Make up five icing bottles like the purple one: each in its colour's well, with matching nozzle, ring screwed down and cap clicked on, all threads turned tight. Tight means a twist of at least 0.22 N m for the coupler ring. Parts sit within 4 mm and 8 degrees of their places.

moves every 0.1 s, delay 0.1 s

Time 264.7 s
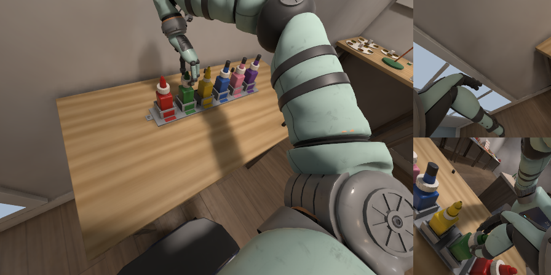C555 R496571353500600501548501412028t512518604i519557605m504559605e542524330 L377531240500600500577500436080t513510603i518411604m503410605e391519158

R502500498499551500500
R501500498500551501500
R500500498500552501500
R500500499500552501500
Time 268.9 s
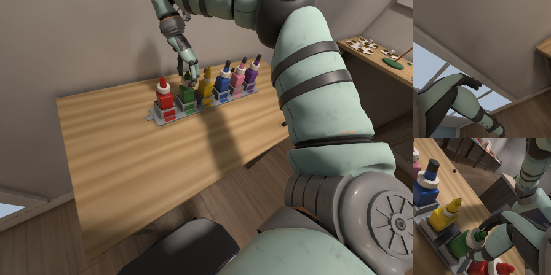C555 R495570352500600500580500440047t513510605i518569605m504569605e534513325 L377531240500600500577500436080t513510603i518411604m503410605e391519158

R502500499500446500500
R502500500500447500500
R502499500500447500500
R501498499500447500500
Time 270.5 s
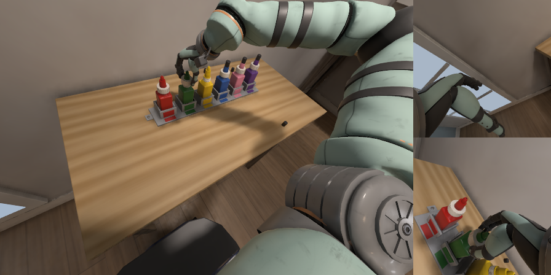C555 R495571352501600501418500557039t513515604i518566605m504566605e585515318 L377531241500600500577500436080t513510603i518411604m503410605e391519158

R501499500
Rt500503500i500497500m500496500
R501499500500500500500t500506500i500491500m500491500
Rt500505500i500490500m500495500
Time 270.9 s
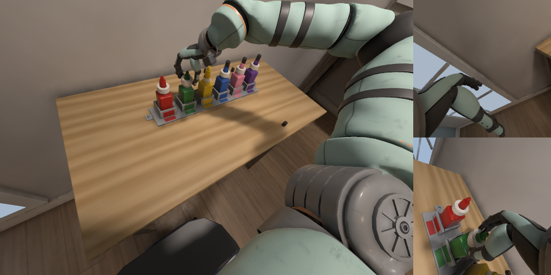C555 R495571352500600500416500554038t513514604i518565605m504564605e585515318 L377531241500600500577500436080t513510603i518411604m503410605e391519158

Rt500504500i500495500m500495500
Rt500504499i500498499m500499499
Rt501512498i500494499m500497499
Rt501518496i499490497m500495498
Rt501519495i499488497m500493498
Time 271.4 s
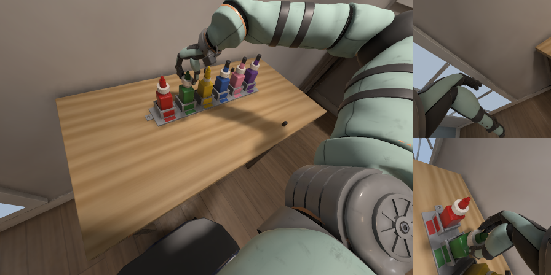C555 R495571352501600500416500554031t513517604i518561605m504560605e585515318 L377531241500600500577500436080t513510603i518411604m503410605e391519158

R501498499500505500500t501519495i499487497m500492498
R501499499500525500500e491492501
R500499498500544500500
R500499498500552500500
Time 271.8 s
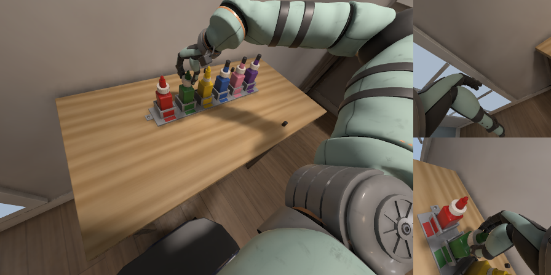C555 R496570352501600500432501574029t512518604i518560605m503560605e582512318 L377530240500600500577500436080t513510603i518411604m503410605e391519158

R500499499501554500500
R500499500501554500500
R501499499501554500500
R501498499501554499500e447486503
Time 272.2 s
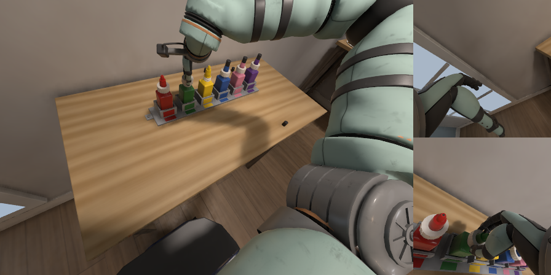C555 R496571352500600500507500600029t512518604i518560605m503560605e564506322 L377530240500600500577500436080t513510603i518411604m503410605e391519158

R501499499500554499500
R501499499500554500500
R501499499500554500500
R501499499500553499500
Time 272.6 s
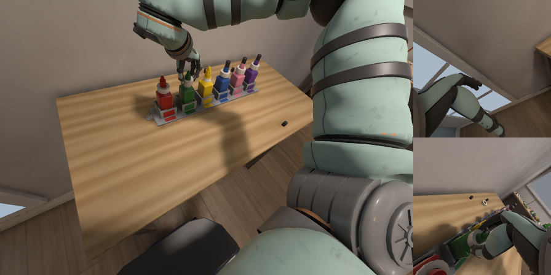C555 R496571352500600500578500563029t512518604i518560605m503560605e545505322 L377531240500600500577500436080t513510603i518411604m503410605e391519158

R501499499500553499500t504519495
R501499500501552500500
R501499500501552500500
R502498499500553500500
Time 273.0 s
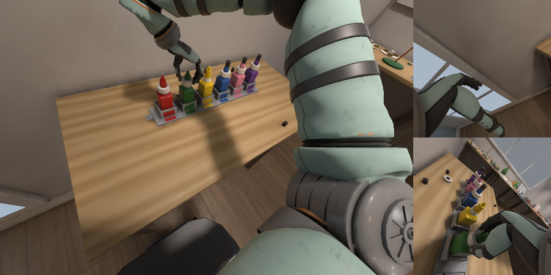C555 R495571352500600500599500486029t513518604i518560605m503560605e534510323 L377531240500600500577500436080t513510603i518411604m503410605e391519157

R502499499500552500500
R502499500500552500500
R502499500501553501500
R502499499501553501500
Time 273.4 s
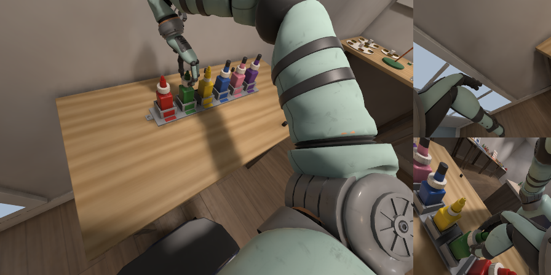C555 R495571352500600500558500418029t513518604i518560605m503559605e538518327 L377531240500600500577500436080t513510603i518411604m503410605e391519157

R503499499500552500500
R503499499500553500500e540523508
R502499499500553501500
R501499499501553501500
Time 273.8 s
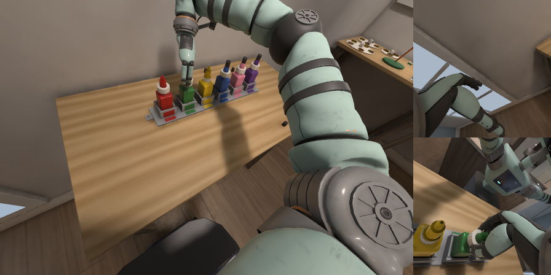C555 R496571352501600500481500402029t513518604i518560605m503559605e556528331 L377530240500600500577500436080t513510603i518411604m503410605e391519157

R501499499501554501500
R501499499501554501500
R502498499501553501500
R501498499501553502500t501519495
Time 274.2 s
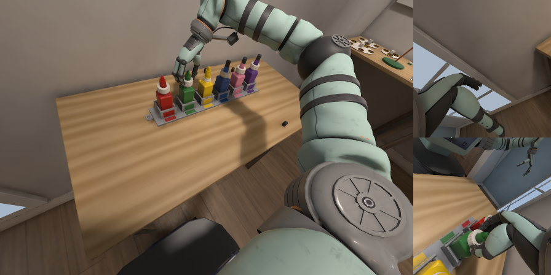C555 R496571352502600500415502447029t513518604i518560605m503559605e576531327 L377530240500600500577500436080t513510603i518411604m503410605e391519158

R501499499501549502500
R500498498501532502500
R500498498501516501500
R500498499501510500500
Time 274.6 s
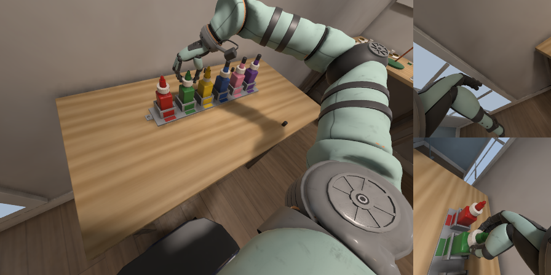C555 R495571352500600499400500504029t512518604i518560605m503560605e585529323 L377530240500600500577500436080t513510603i518411604m503410605e391519158

R500498499501508500500
R501498499501508500500
R501498499500509500500
R501498499500509500500
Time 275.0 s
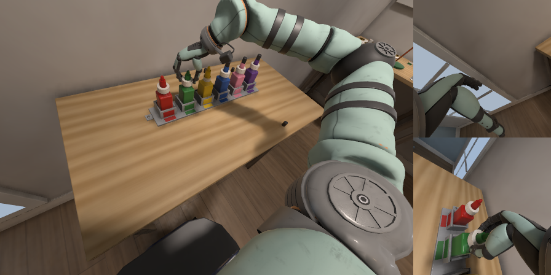C555 R496571352500600500402500518029t512518604i518560605m503560606e586528322 L377530240500600500577500436080t513510603i518411604m503410605e391519158

R501498499501508500500
R500498499501508500500
R499498498500508500500
R497499496500507499500e496524508 Le499500501
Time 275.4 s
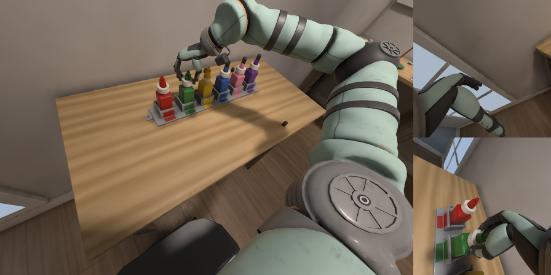C555 R495571352500600501405500531029t512518604i518560605m503560606e587528321 L377530240500600500577500436080t513510603i518411604m503410605e391519158

R500498499500508500500e496545510
R505499502500507501500e499533505
Re501513501
hold
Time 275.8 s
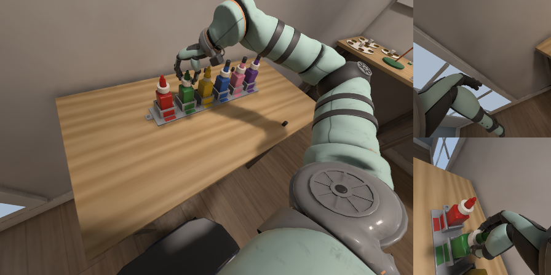C555 R496571352500600500408500540029t512518604i518560605m503560606e587540323 L377530240500600500577500436080t513510603i518411604m503410605e391519157

hold
Rt504519495
R501498500t503518496
Rt501509499i500494499m500496499
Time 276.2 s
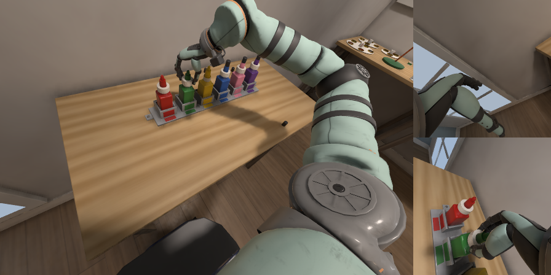C555 R496571352500600500408500540029t512518604i518560605m503560606e587540323 L377530240500600500577500436080t513510603i518411604m503410605e391519158

Rt499500500i500501500m500501500
Rt499499500
Rt499499500i500502500m500502500
Rt500498500i500502500m500502500
Rt500497500i500503500m500503500
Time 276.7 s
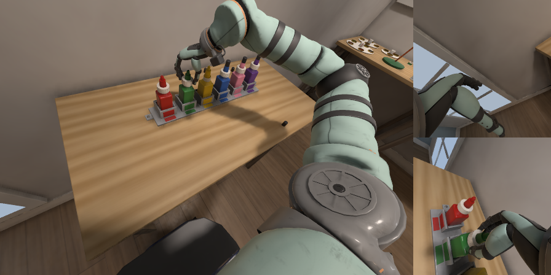C555 R496571352500600500408500540033t512516605i518562606m503562606e587540323 L377530240500600500577500436080t513510603i518411604m503410605e391519158

Ri500503500m500503500
hold
Rm500502500
Rt501500500i500499500m500500499
R501499499500486500500t501496500i500504500m500504500
